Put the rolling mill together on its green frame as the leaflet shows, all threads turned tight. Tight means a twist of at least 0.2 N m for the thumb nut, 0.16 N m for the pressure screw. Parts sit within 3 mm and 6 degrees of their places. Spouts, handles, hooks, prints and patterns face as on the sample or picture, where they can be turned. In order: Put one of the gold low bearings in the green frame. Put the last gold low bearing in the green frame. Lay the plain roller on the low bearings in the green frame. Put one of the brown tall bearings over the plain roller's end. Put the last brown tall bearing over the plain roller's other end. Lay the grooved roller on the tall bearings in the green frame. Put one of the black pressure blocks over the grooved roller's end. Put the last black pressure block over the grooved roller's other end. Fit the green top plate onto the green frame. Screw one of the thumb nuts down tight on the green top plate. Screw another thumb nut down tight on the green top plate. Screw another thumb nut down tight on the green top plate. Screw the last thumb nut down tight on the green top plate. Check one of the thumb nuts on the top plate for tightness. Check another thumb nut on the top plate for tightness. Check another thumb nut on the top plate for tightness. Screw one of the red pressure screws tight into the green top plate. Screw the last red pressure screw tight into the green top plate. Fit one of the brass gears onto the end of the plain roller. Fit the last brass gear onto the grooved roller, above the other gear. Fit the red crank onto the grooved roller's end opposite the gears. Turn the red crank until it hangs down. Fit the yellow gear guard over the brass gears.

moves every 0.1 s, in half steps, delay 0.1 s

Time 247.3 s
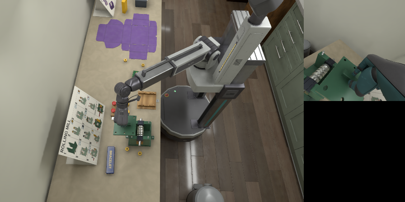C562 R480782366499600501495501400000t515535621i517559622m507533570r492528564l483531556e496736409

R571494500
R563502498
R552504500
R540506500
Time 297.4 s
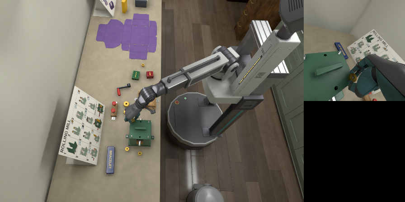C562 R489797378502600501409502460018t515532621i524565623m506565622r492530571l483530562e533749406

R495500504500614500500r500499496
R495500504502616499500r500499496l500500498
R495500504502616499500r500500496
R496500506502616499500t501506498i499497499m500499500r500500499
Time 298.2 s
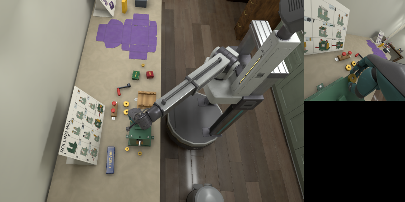C562 R488797378499600498456501590020t513529622i525565623m506564621r492528568l483530558e523748372

R499500504502388499500m500502500
R499500503500384500500t500499499i500503500m500502500
R499500503498384501500m500501500
R499498503498386501500t499500500
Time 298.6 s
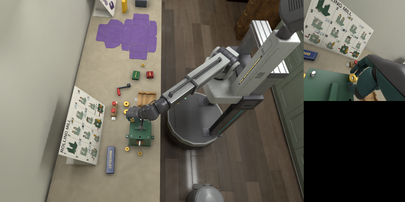C562 R488797379502600500408501539024t516527621i525567623m506567621r492528568l483530558e534749387

R499498503498384501500t499499501m500501501r500501503l500501504
R499498503496384501500t500498501i500501500m500502501r499502505l500500505
R497498503496384501500i499501500r499502506l500500506
R497498503498384501500t500503500i499499500m501499500r499502507l499502509
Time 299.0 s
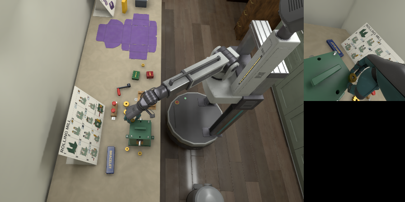C562 R489797378501600502409502459027t515526622i525569622m506568622r492529571l483531561e533749406

R496498501497386499500t500505500m501497500
R496498501496384499500t500505500i500498500
R497498503496384499500t500504500i500498500m500497500
R497498503497434499500t500503500m500501501
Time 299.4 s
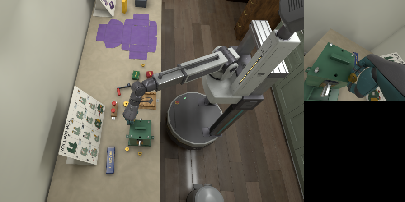C562 R489797379500600503469503405022t515530622i524568622m507566622r491531578l482532570e516748415

R496498501497522499500t500499500i500498500
R501500502497588499500t500503499i500501500m500499499
R501500502497610499500t501508497i499498499m499496498r500499497l501500499
R499498503500614500500t501513496i499496499m499493498r501499496l501499496
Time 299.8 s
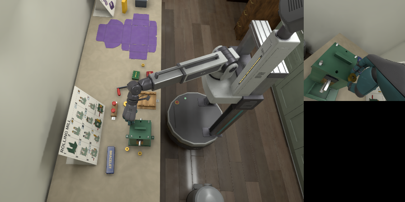C562 R488797379500600502468502405022t515530622i524567623m507567623r491531578l482532570e516749416

R498498501500614500500t502513495i499495499l502499496
R498498501499614503500t502512496r500499496l502499496
R498498501501614502500r500499496l501499496
R496498501501614502500t502512496r500499496l501499496
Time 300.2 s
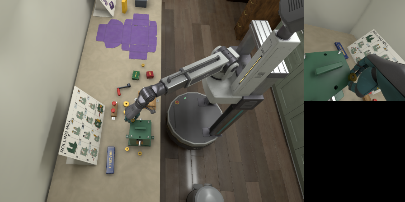C562 R489797379502600501409502459018t515532621i523566622m506565622r492530575l483531565e533749406

R496498499500616500500i499495499r500499496l501499496
R494500502502616499500t502513496r500499496l501500497
R494500502502616499500r500499496l500500498
R494500502502614499500t501507498i500498500m500498499r500500499
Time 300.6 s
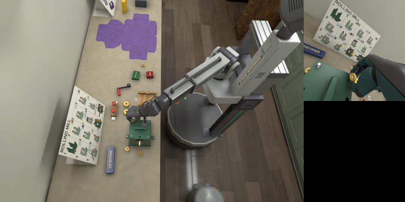C562 R489797378501600499409502541018t515532622i523566622m506564622r492529570l484530560e534749387

R495500504502614499500t500501500i500501500m500501500r500501502l500500502
Rt500500499l500500502
R495500504501478497500t501501499i500502500m500501500
R497500503501412497500t502501499i500502500m500502500
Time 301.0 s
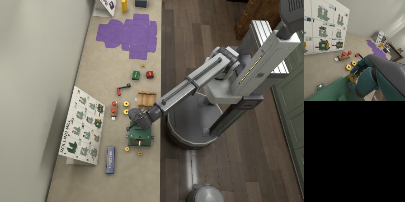C562 R489797378499600498457501590022t513529622i523566622m506565622r492529571l484530561e523748372

R499498503502388499500i500502500m500502500
R499498503500384500500t501500499i500502500m500503500
R499498503498384501500t500499500i500501500
R499500503498384501500i500499500
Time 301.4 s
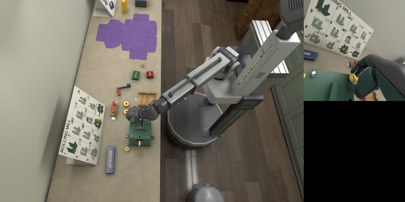C562 R488797379502600500408502540024t515528622i523569622m506567622r492529571l484530561e534749387

R499500503498384501500i500498500
R497498503498386501500t500498500i500499500m500501500r500500503l500500503
R497498503496386501500r500501503l499501505
R497498503496386501500r500501503l499501505
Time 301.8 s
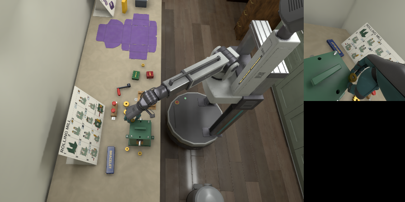C562 R489797379502600502409503459026t515527622i523568622m506568622r492529572l484530562e533749406

R496498501496384501500i500501500m500501500r499501503
R496498501497384499500t500503501i501500501m501498501r499501504l499502506
R496498501497384499500t500504501i501498501m501496501
R496498501497408499500t500505500i500497500m500496500
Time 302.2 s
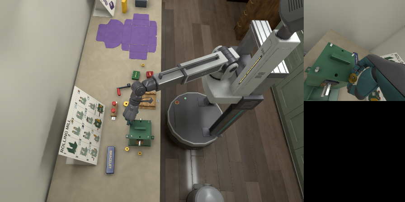C562 R489797379500600503469502405028t515526622i523568623m506569623r491531577l482531567e516749415

R495498504497452499500t500505500i500494500m500495500
Rt501505498m500497499r500500499l501500500
R499498503t501509497i499494499m500495498r500499496l501499497
Rt501513495i498491498m499493497l502499496
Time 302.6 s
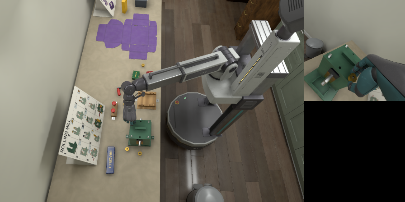C562 R488797379499600502511502401020t515531622i524566623m506565623r491531579l482532570e505749415

Rt502520492i498487497m499489496r500499496
Rt504528487i497483495m499485493r500499496l502499496
R499498503500524500500t504528487i497483495r500499496l501499496
R501498502500564500500t504529487i497482495m500485494r500499496l501499496
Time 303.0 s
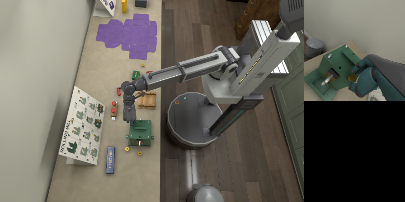C562 R488797379500600501511501401017t515533621i524565623m506563623r491530575l483531566e505749415

R503498501500592500500m500486494r500499496l501499496
R503498501500602500500t506529486r500499496l501500497
R500498500498580501500r500499496l501500497
R500496500499540503500r500499496
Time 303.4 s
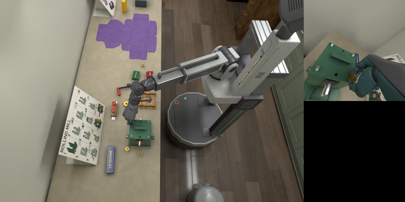C562 R489797378501600502454502411016t512533621i524564623m506564623r492529570l484530560e520749415

Rt508529486r500500496l500501498
R500498500500502500500
hold
Rr500500497
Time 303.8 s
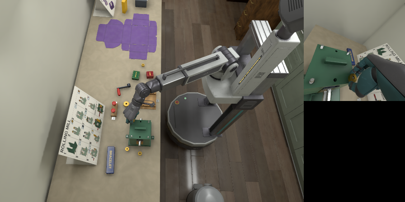C562 R489797378500600501439501421016t513532622i524564623m506563622r492528566l483531557e525749414

R500498500500524500500
R500498500500568500500
R498498501500574500500
R498498501500544500500
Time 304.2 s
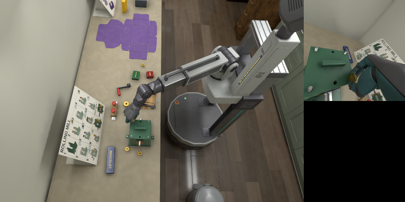C562 R489797378501600501423501436016t513533622i524564623m506563623r492528565l483531557e529749411

hold
R498498501
hold
R498498501500524500500
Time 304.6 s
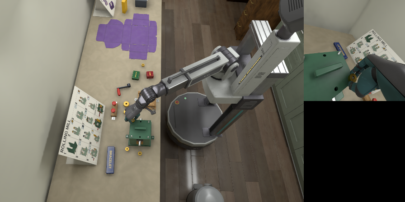C562 R489797378501600501412501452016t513532622i523564623m506563622r492528565l483531557e532749408

R498500501500568500500t508530486r500501497
R498498501500574500500
R498498501500544500500
hold
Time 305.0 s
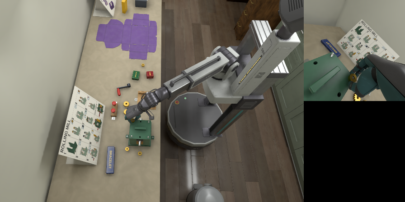C562 R489797378501600500401501485016t513532622i524563623m506563623r492529564l483531556e535749400

R496498501
Rt511530485m499485493
R496498501500508500500
R496498501500524500500
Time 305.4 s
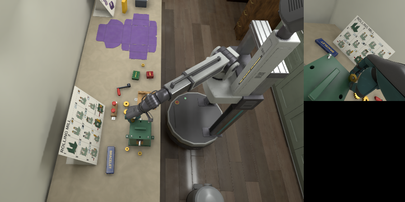C562 R489797378501600500400501490016t511532622i524563623m506563623r492529564l483531556e536749399

R496498501500536500500
R496498501500540500500t513530485
R497498503500532500500
Rt517531485
